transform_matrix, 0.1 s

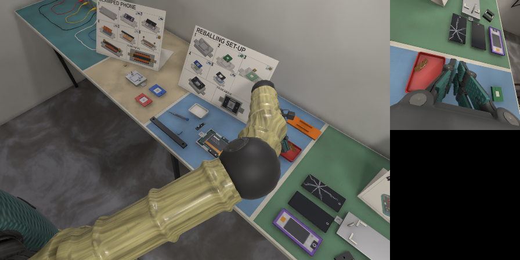R 791 -637 77, -35 -58 -73, -91 41 10, 6. Base. Camera 218 -550 856, 52 26 -81, 44 -90 -1
matrix: -0.246 -0.905 -0.346 0.791 -0.698 0.414 -0.585 -0.637 0.673 0.098 -0.733 0.077; gripper: 0.006
base: 0.000 0.000 0.000

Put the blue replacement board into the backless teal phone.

matrix: -0.237 -0.908 -0.345 0.782 -0.708 0.404 -0.579 -0.592 0.666 0.107 -0.739 0.078; gripper: 0.008
